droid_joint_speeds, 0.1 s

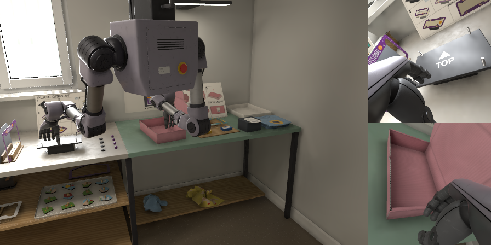R joints -13 -1 122 -23 -88 52, 360 -330 124, 0 12 -99, 58 -81 -10, 26, tips 15 26 124, 22 67 125, 5 67 125, -13 68 122, -33 69 110. L joints 26 -5 75 -6 -63 2, 631 229 108, 0 0 -100, -100 0 0, 96, tips 15 12 123, 26 -105 124, 5 -106 125, -16 -106 122, -40 -102 103. Torso joints 589. Base. Camera -862 659 610, 71 -65 -29, -68 -73 -2

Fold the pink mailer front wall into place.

[0.98, -0.09, -1.03, -0.32, -0.53, 1.04, 0.73, 0.000, 0.000, 0.000, 0.000, 0.000, 0.000, 0.000, 0.000, 0.000, 0.000, 0.000, 0.000, 0.000, 0.000, 0.000, 0.01, 0.00, -0.01, 0.00, 0.00, 0.00, 0.00, 0.000, 0.000, 0.000, 0.000, 0.000, 0.000, 0.000, 0.000, 0.000, 0.000, 0.000, 0.000, 0.000, 0.000, 0.000, 0.000, 0.000, 0.000, 0.00]
